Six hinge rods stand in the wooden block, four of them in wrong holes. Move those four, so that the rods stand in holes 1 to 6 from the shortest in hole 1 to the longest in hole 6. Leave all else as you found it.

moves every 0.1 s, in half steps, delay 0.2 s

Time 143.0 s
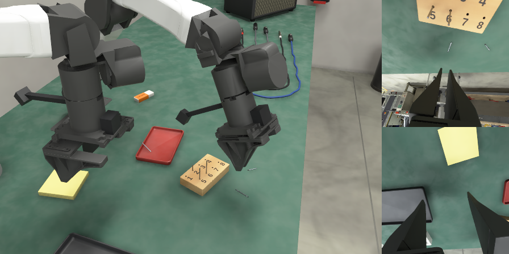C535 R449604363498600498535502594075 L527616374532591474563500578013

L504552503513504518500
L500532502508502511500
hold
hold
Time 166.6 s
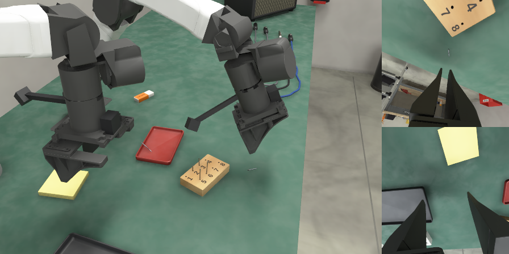C535 R449604363498600498535502594075 L535619393540592498488507599013

L507546505504472525500
L503532505504480517500
hold
hold
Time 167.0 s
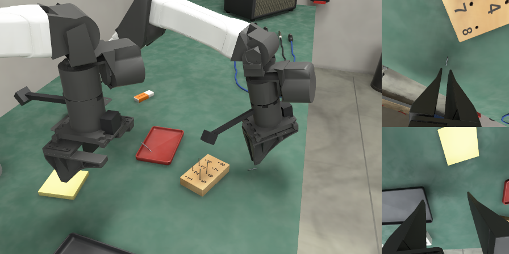C535 R449604363498600498535502594075 L537626393526596506471502596013

hold
L500512502500498502500
L500520502499498504500
L498528502499496504500
L496530501
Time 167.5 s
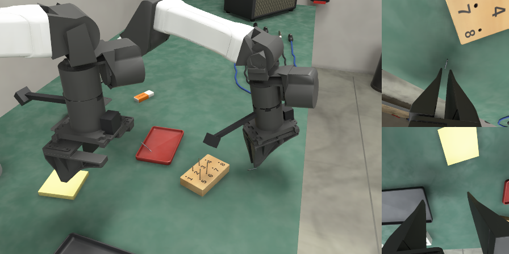C535 R449604363498600498535502594075 L537627393525597506469502595013

L498530502499496504500
L499526504
hold
hold
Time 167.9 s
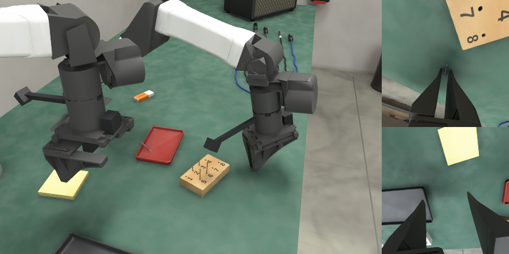C535 R449604363498600498535502594075 L537630393524597506468502595013

L498520502499498504487
hold
hold
hold
L503520496
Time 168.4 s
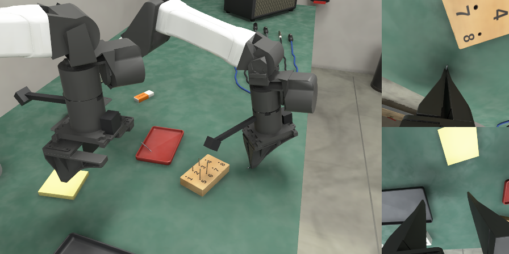C535 R449604363498600498535502594075 L536630394523597507467501595001

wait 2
L503508494
L503494494
L493474493500500500500
L483456495500498498500
L476452498500486498500
L476452500499472496500
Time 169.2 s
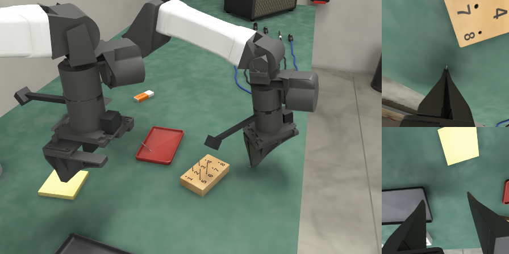C535 R449604363498600498535502594075 L535628394522597507467501595001

L473460504499462496500
L469470505501458496500
L465480505501456496500
L465488505500456498500
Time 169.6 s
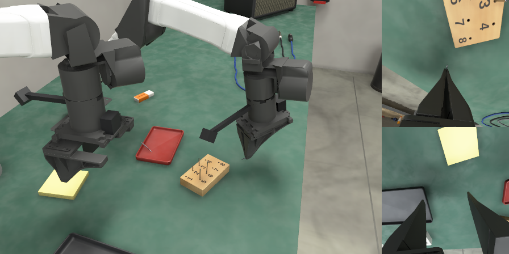C535 R449604363498600498535502594075 L531621394522597510452501588001

L463492506500456498500
L463494506500456498500
L460496508502456498500
L461500506502456498500
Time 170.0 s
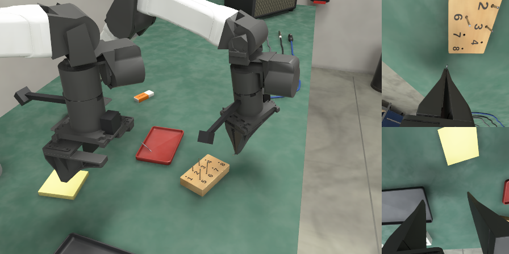C535 R449604363498600498535502594075 L525620395519597516431502572001

L465508507503456496500
L469514505500460498500
L479512505500472498500
hold
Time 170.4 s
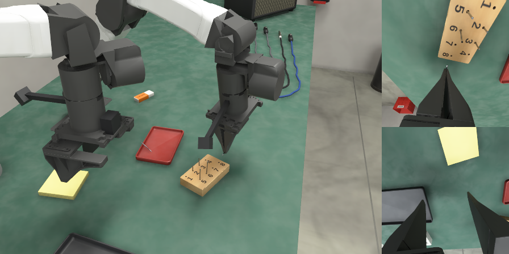C535 R449604363498600498535502594075 L519621396515596522415502552001

hold
hold
L498500498
L497506495498502500500
